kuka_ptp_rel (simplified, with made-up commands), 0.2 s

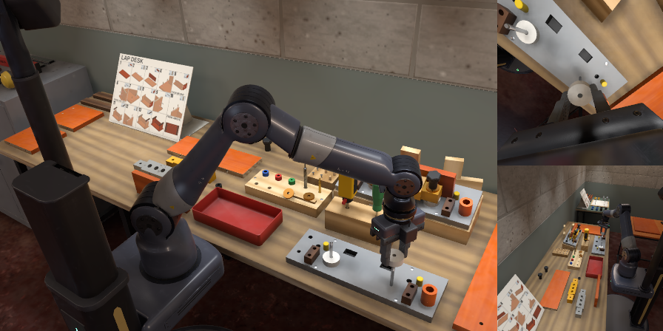R joints 65 48 61 0 70 54, 293 -510 118, 0 -1 -100, 87 -49 1, 40. Torso joints 440. Base. Camera -488 -740 899, 65 53 -55, 58 -81 -9

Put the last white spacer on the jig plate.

PTP_REL {A1 0.01, A2 0.43, A3 0.09, A4 0.00, A5 -0.52, A6 -0.01}
GRIP(35.5)
